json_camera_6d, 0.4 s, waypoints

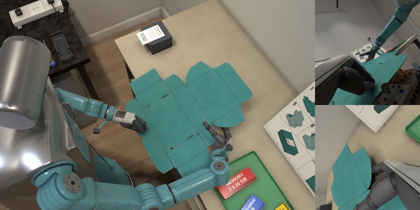R 229 78 1236, -38 -80 47, 73 5 68, 96, tips 15 -12 123, 21 106 124, 4 107 126. L -65 109 1313, 65 57 51, -72 25 64, 0, tips 14 -43 124, 22 -50 126, 5 -49 124. Base. Camera 1209, -6 -46 -89
{"right": {"position": [0.229, 0.078, 1.236], "rotation": [0.568, -0.601, -0.562, 0.729, 0.050, 0.683], "gripper": 0.096, "thumb": [0.015, -0.012, 0.123], "index": [0.021, 0.106, 0.124], "middle": [0.004, 0.107, 0.126]}, "left": {"position": [-0.065, 0.109, 1.313], "rotation": [-0.236, 0.784, -0.574, -0.724, 0.252, 0.642], "gripper": 0.000, "thumb": [0.014, -0.043, 0.124], "index": [0.022, -0.050, 0.126], "middle": [0.005, -0.049, 0.124]}, "base": [0.000, 0.000, 0.000]}

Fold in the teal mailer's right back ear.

{"right": {"position": [0.231, 0.080, 1.232], "rotation": [0.593, -0.558, -0.580, 0.689, -0.022, 0.725], "gripper": 0.096, "thumb": [0.015, -0.012, 0.123], "index": [0.021, 0.106, 0.124], "middle": [0.003, 0.107, 0.126]}, "left": {"position": [-0.044, 0.090, 1.280], "rotation": [-0.235, 0.791, -0.565, -0.706, 0.261, 0.658], "gripper": 0.000, "thumb": [0.015, -0.043, 0.122], "index": [0.022, -0.049, 0.125], "middle": [0.004, -0.049, 0.124]}, "base": [0.000, 0.000, 0.000]}
